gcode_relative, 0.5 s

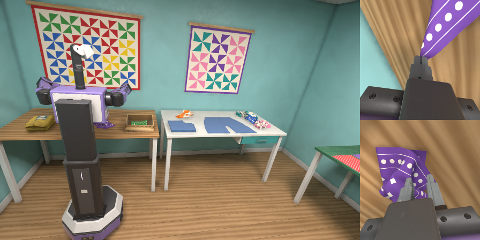R 466 -24 97, 2 -9 -100, -86 50 -7, 27. L 659 160 133, 54 -11 -84, -73 45 -52, 1. Base. Camera -1305 -464 881, 90 -20 -39, -17 -98 9

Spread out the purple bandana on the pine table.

T1 G91 G1 X2.4 Y42.5 Z-28.2 A1.2 B-0.1 C-14.3 S26.8
T2 G91 G1 X0.6 Y5.2 Z0.2 A-0.8 B0.3 C-1.5 S0.0
